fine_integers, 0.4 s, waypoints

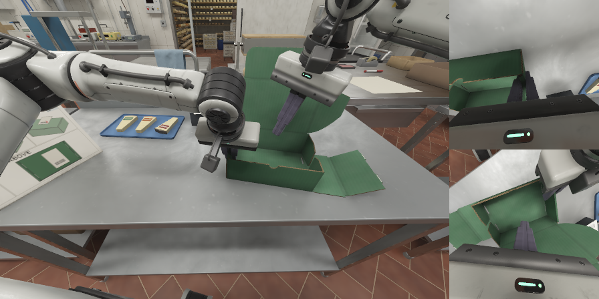R 512 -50 948, 15 16 -98, 43 88 21, 0. L 479 71 859, 47 1 -88, -2 100 0, 9. Base. Head 13 41. Camera 151 18 1172, 73 16 -66, 22 -98 0
51213,-4981,94802,6855,29385,2920,0,47885,7083,85887,-319,26501,123,884,0,0,0,2194,7207

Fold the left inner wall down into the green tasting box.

52567,3912,93700,397,29659,3761,35,47764,7259,85230,-326,26671,136,865,1,-14,-4,2188,7206
